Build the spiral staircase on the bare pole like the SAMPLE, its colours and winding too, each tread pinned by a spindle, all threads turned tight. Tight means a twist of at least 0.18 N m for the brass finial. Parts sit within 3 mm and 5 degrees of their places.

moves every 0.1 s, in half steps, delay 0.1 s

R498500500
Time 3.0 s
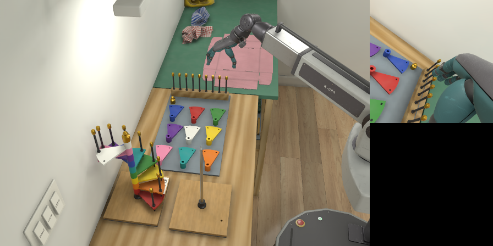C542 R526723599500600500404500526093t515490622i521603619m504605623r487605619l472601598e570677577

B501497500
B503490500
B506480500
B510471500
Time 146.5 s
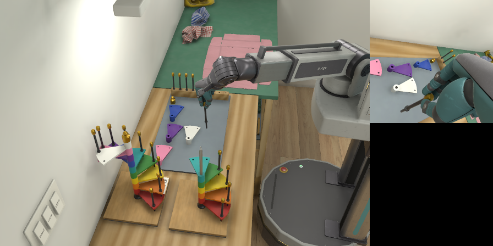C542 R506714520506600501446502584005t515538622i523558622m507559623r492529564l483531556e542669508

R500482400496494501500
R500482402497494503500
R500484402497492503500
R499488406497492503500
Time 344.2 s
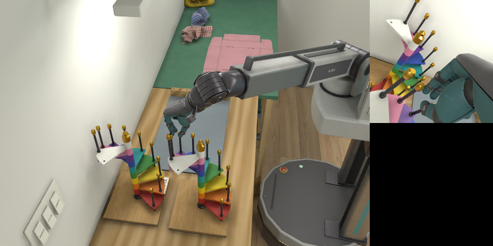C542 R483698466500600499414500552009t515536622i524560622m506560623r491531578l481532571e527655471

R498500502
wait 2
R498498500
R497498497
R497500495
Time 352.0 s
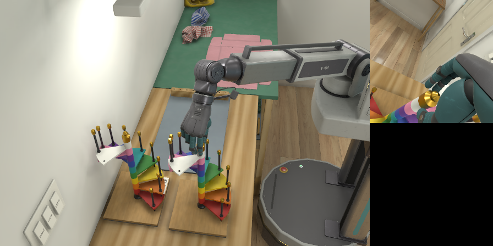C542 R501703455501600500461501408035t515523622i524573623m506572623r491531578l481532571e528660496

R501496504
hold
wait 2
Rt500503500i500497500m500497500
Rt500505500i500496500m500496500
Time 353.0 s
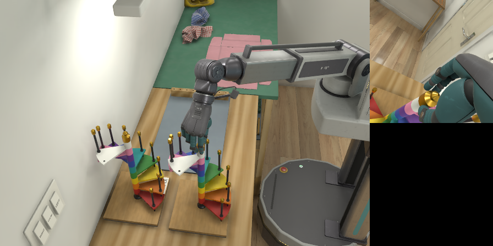C542 R501703455501600500461501408024t515528622i524567623m506567623r491531578l481532571e528660496

Rt500499500i500496500m500496500
Ri500496500m500501500
Ri500495499m500501500
Rt500501500i500499500m500499500
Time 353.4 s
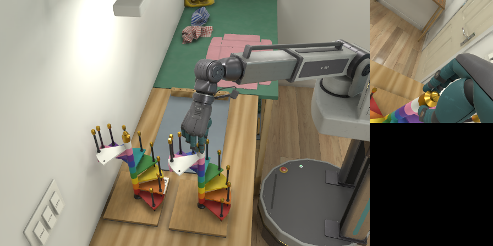C542 R501703455501600500461501408022t515527622i524563623m506565623r491531578l481532571e528660496

Rt502517495i499492498m499491497r501499497l501500498
Rt503527489i498487496m499485494r501499496l502499496
R499500504500506500500t502523491i498488497m499488495r500499496
R498498502500518500500t502526489i497486496m500486494r500499496l502499496
R498498502500526500500t503529487i497484495m500484493r500499496l502499496
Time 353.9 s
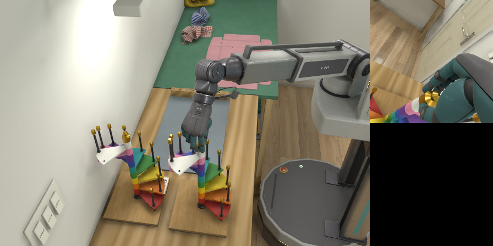C542 R501703455501600500460501409017t516531621i524561623m506563623r492530575l483531567e529660496

R498498502498528500500t504530486r500499496l501499496
R497498503500528500500t505531485i498484495m499483492r500499496l501499496
R497498505500528500500t506533483i497484494m498481491r500499496l501500497
R497498505500528502500t507534482i497483494r500499496l501500497
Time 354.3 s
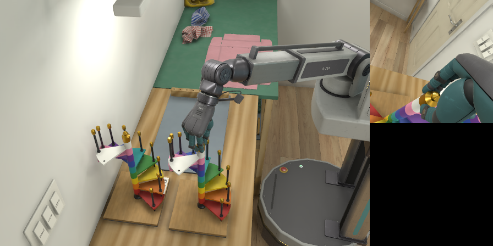C542 R501703455501600499444500417016t513531621i524560622m507564623r492529572l483530563e533660495

R499498504500528502500t507536481i496482494m497479490r500499496
R497498503500528500500t508539477i496479492m498477488r500499496l500501498
R497498503500528500500t507539476i495478491r500500496
R495498505500528500500t505542475i495476490m503474487l500501499
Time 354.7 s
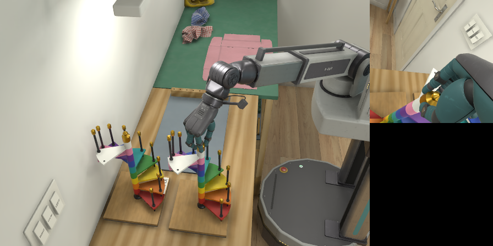C542 R502703455500600499428500430013t515532621i524559622m501562622r492528568l484530559e538660492

R497498503500526500500t504540478i492482493m501475488
R497498503500526500500t504541476m499473486r500501498
R495498505500528500500t506542474i492482492m499471484r500501498
R495498505500528500500i492485494r500501498
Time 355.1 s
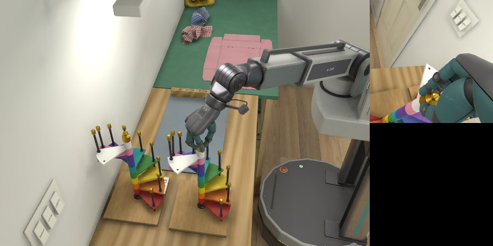C542 R501703455500600499414500449010t515533621i528552620m506564624r492528565l483531557e542660489

R495498505500528500500t508543473
R495498507500528498500t509542474i495481492
R494500510500528498500i501485493
R495500507500528500500
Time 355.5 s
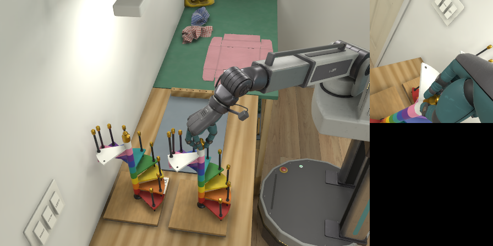C542 R501703454500600499406499465010t514533621i518552620m505563623r492529564l483531557e544660484

R499500506502528500500t502540474i500484493
R501500506500528498500t500524483i502483493m499480489
R503498505500528498500t499524483i499480491
R505498505502528500500t498525483i494476489m499485492
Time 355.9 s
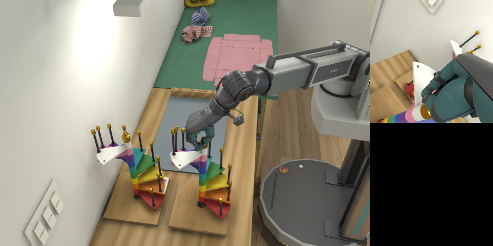C542 R500703455500600499401500485000t524550615i523555621m505551619r492529564l483531557e545660480

R505500505502528500500t498526482m498484491
R505500505500528498500
R503500505500528498500t498527481i494474488m498485491
R503500505502528500500
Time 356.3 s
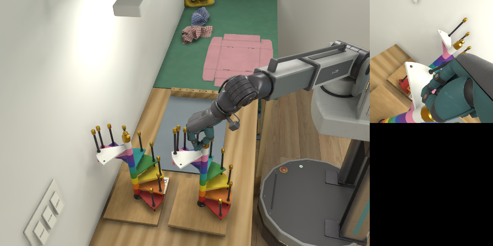C542 R500703455499600499400500509000t524550616i524557622m506547619r492529564l483531557e546660475

R505500505502518500500
hold
Rt498527481
R500498502500500500500t498526480i494474488
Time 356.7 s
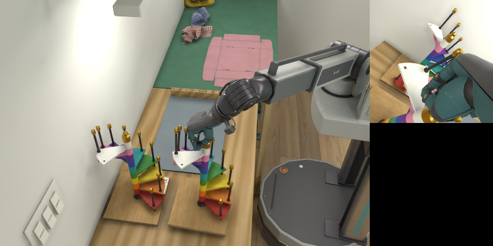C542 R500703455499600499402499522000t524551616i524558622m506545618r492529564l483531557e546660471

hold
Rt498525480i494475488m498488492
R504498507t498524479
Rt498523480i494475489
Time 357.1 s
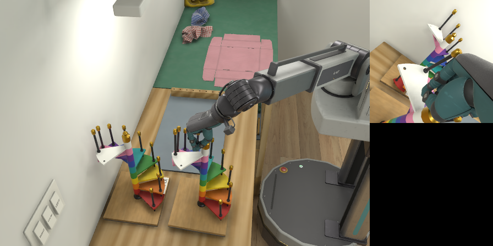C542 R499703454498600499403498522000t524551615i524559622m506545619r492529564l483531557e545660471

R500498502500500500500t497518485i494479491m499490493r499499497l500500498
Rt496510491i495483494m499493496l500500497
Rt494504496i494489497m499496498r500499497
Rt498493502i495498499m500498499r500499497l501499498
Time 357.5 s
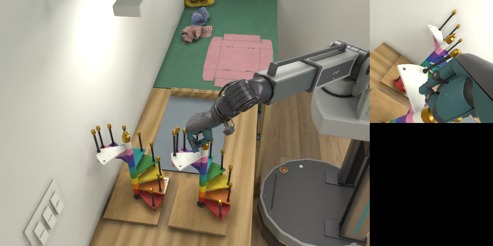C542 R499703454498600499403498522000t520553613i529555621m506546619r492528563l483531555e545660470

Rt498486506i500499500m501503502l501500499
Rt498485505i501500500m501504502r500501501l501500503
Ri500501500m500505503r500502503l500500503
Rt496479506i500503501m501512504r500501504l500500507
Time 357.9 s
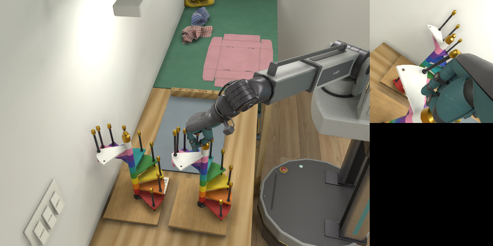C542 R499702454498600499403498523000t517552612i525557622m505546620r492527561l483531553e545659470

Rt495470506i501516502m501520503r499501507l500501512
Rt495469505i500517502m500519500r499502513l500501509
Rt493471505i500518501m500517499l500501506
Rt492477504i499509500l500500505
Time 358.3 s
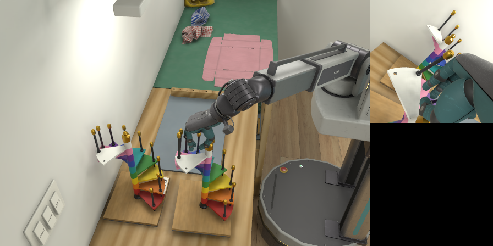C542 R499702454498600499403498523018t521534616i526570624m506565623r492529571l483531564e545659470

Rt488479504i499503500r500501503l500501506
Rt486481503i499499500
Rt484483503i499498500l500501502
Rt483486502m500502501l500501501
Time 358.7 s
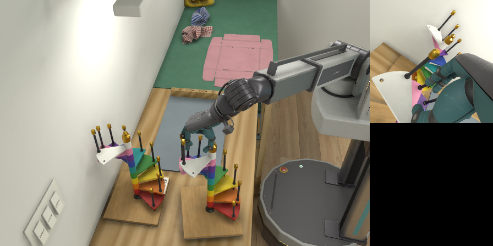C542 R499701453498600499403499524039t525522620i525578624m506574622r492531578l482532570e544658469

Rt482490500
Rt480491499i500499500
Rt479492498
Rt485488500i500494500m500497500
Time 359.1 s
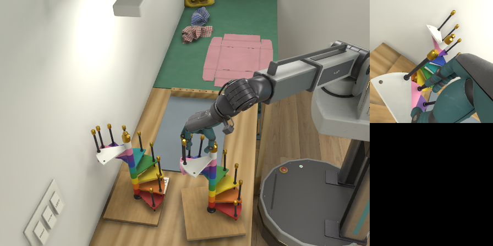C542 R499701453498600499403499524041t523520622i524576624m506575623r492531579l482532570e544658469

R507510511500490500500t492494500i500494499m500495499
R509510512502478500500t494498501
R511510514502458500500t492502501m500497500
R515510513502438500500t490502501
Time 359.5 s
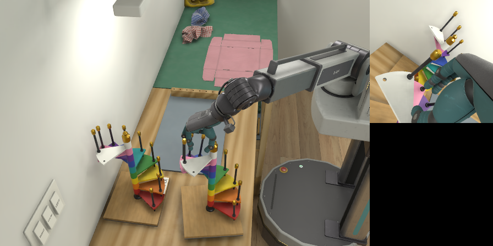C542 R499701454499600499402500518033t525523621i524570623m506571623r492531579l482532570e545658471

R520512514502422500500t490496500i499497499m500496499r500500499
R520512514502414500500t488492502i499500500m500499500
R515514513500412500500t489486504i500501500m500501500
R509512510498416500500t487482505
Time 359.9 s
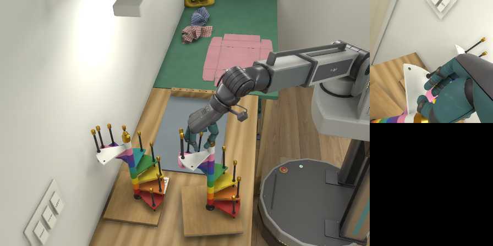C542 R502701455501600500403501475015t524538618i524568622m506569622r492531579l482532570e545658484

R500506510498426502500t486485503
R496506509498442502500t485488501
R494506510498466500500t485491500
Rt485495499
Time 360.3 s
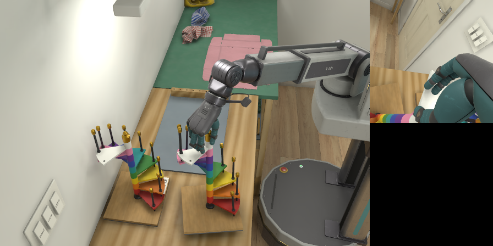C542 R504702455501600501434501425033t520522623i524570623m506570623r492531579l482532570e538659493

Rt484496499
Rt483498499
Rt482499499
R494506508t482500499
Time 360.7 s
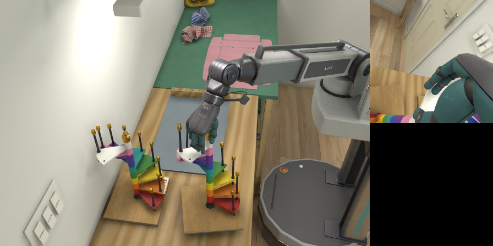C542 R504702455501600501438501422035t519520623i524570623m506570623r492531579l482532570e537659494

Rt481502498
Rt481504497
Rt481506497
Rt482508497
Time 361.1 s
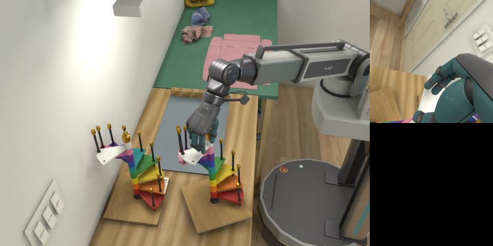C542 R504702455501600501437501422037t518518623i524570623m506570623r492531579l482532570e537659494

Rt483510496
Rt484511496
Rt489507497
Rt494502499
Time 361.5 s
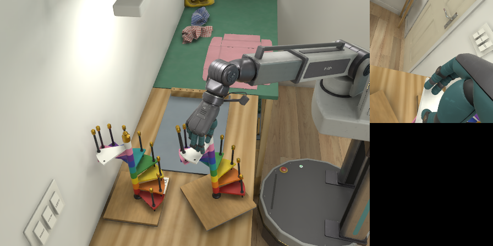C542 R504703455501600501437501422027t507528621i524570623m506570623r492531579l482532570e537660494

Rt496497500
Rt497494501
Rt499491501
Rt500489502
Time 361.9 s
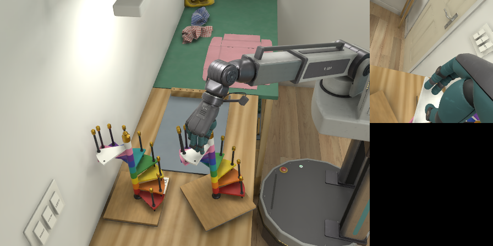C542 R504703455501600501438501422021t506535619i524570623m506570623r492531579l482532570e537660494

Rt501487502
Rt501485502
Rt502483502
Rt501482502
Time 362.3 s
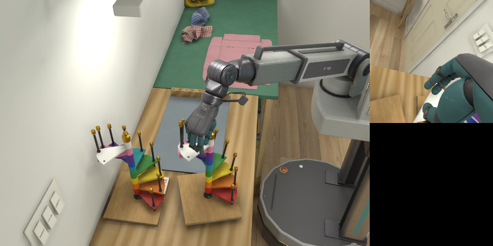C542 R503703455501600501438501422022t511533620i524570623m506570623r492531579l482532570e537660494

Rt501483502
Rt500483502
Rt499484502
Rt497484501
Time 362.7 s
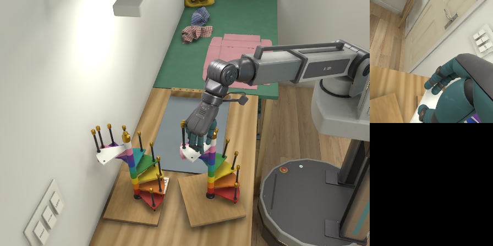C542 R503702455501600501438501422027t516528621i524570623m506570623r492531579l482532570e537659494

Rt496485501
Rt495486501
Rt494487501
Rt494488500
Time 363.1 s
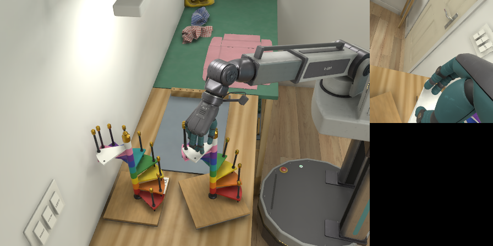C542 R503702455501600501438501422032t518524622i524570623m506570623r492531579l482532570e537659494

Rt494489500
hold
hold
hold
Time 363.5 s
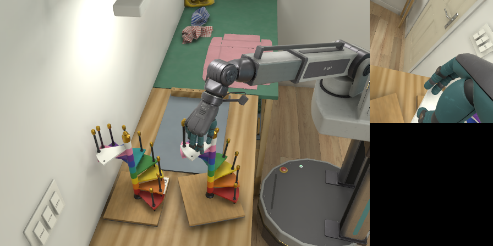C542 R503702455501600501438501422031t515524622i524570623m506570623r492531579l482532570e537659494

hold
hold
Rt496489500
hold
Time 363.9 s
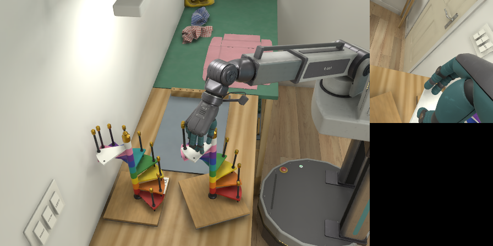C542 R503702455501600501438501422031t515524622i524570623m506570623r492531579l482532570e537659494

hold
hold
hold
Rt497488501
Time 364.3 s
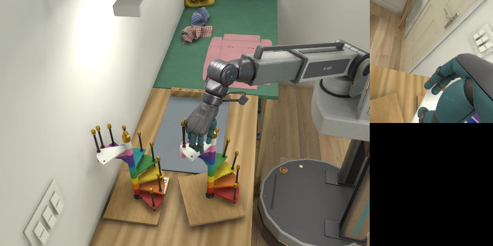C542 R503702455501600501438501422030t514525622i524570623m506570623r492531579l482532570e537659494

hold
hold
Rt497489500
Rt497489500
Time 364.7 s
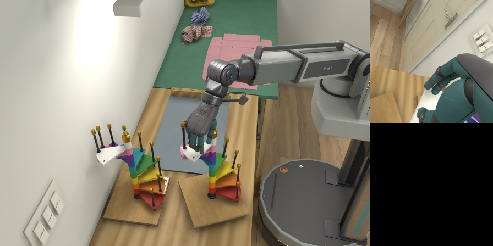C542 R503702455501600501438501422031t515524622i524570623m506570623r492531579l482532570e537659494

hold
hold
hold
hold
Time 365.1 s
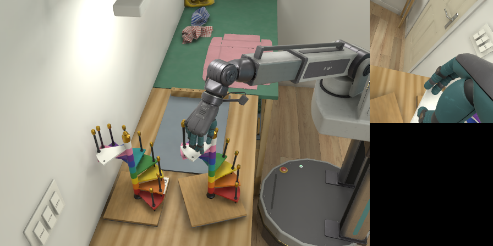C542 R503702455501600501438501422030t515525622i524570623m506570623r492531579l482532570e537659494

hold
hold
Rt497488501
R501504506
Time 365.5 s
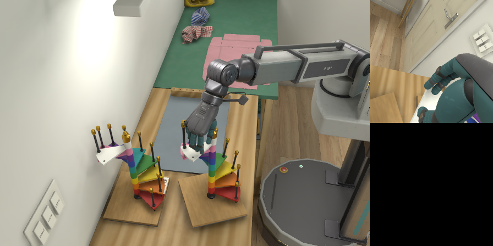C542 R503702455501600501438501422030t515525622i524570623m506570623r492531579l482532570e537659494

R500504502
R498506500
R498504500t497489500
R498504502
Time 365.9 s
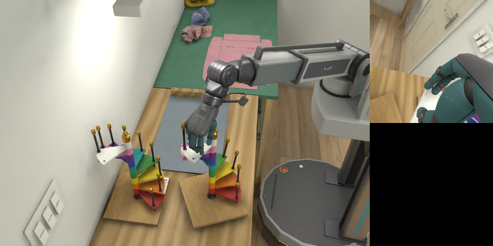C542 R503703454501600501438501422031t515524622i524570623m506570623r492531579l482532570e537659493

R498504502t497489500
R498504500t496489501
R498502500
R498502500
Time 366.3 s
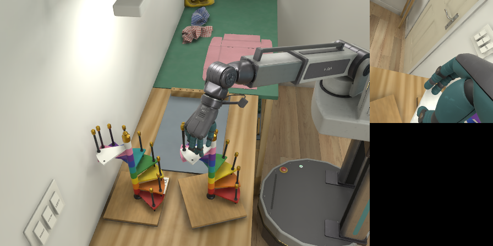C542 R503703453501600501438501422030t516525622i524570623m506570623r492531579l482532570e536660492

R498502502
R498500502
R498500500t496490500
R498500500
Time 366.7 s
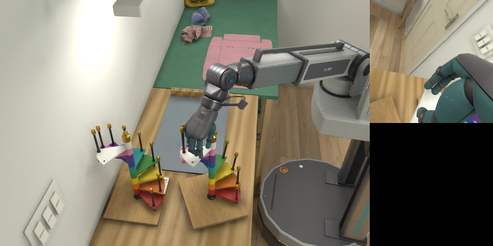C542 R503704452501600501438501422031t515524622i524570623m506570623r492531579l482532570e536660491

R498500500
R498500500
R498500500t496491500
R498500500
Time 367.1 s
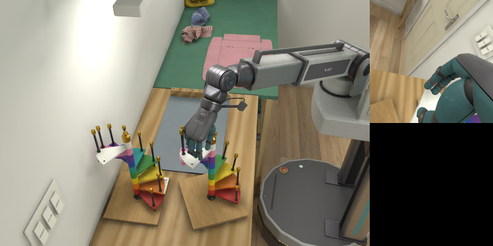C542 R502704450501600501438501422031t515524622i524570623m506570623r492531579l482532570e535661490

R498500500
R498500500
R498500500
R498502500t497494501
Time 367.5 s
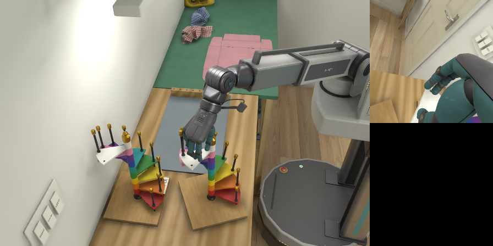C542 R502704449501600501438501422033t514522622i524570623m506570623r492531579l482532570e535661488

hold
Rt498497500
Rt499499500
Rt499500500
R498500502t499500500
R498500498t500501500
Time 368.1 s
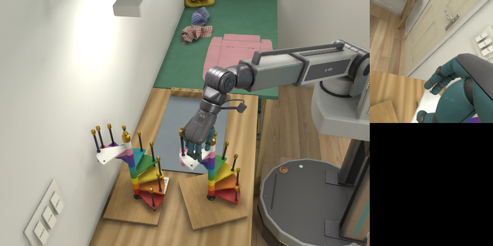C542 R502704449501600501438501421035t513521622i524570623m506570623r492531579l482532570e535661488

R497500497t500502500
R499500496t502504500
R497500497
R497500497
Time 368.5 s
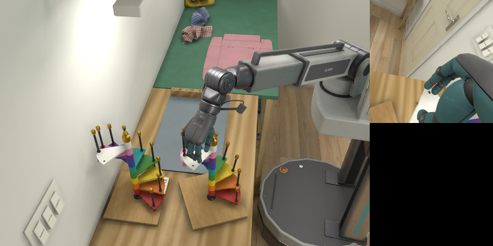C542 R501704448501600501438501421033t513522622i524570623m506570623r492531579l482532570e534661487

R497500497
R497496497
R498484498
R498472500
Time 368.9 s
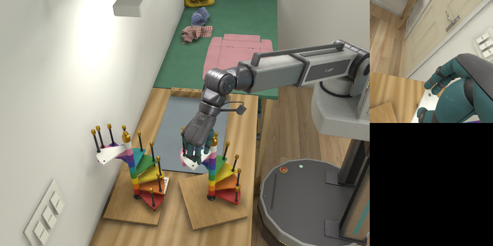C542 R501704447501600501439501421031t515524622i524570623m506570623r492531579l482532570e534661486

R500460502
R500452502
R500450500
R500452500
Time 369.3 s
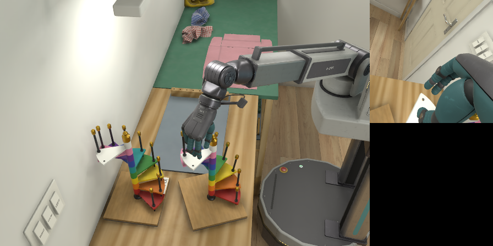C542 R501696446501600501439501421031t515524622i524570623m506570623r492531579l482532570e534654485

R500460500
R498468502
R498482502
R498494502
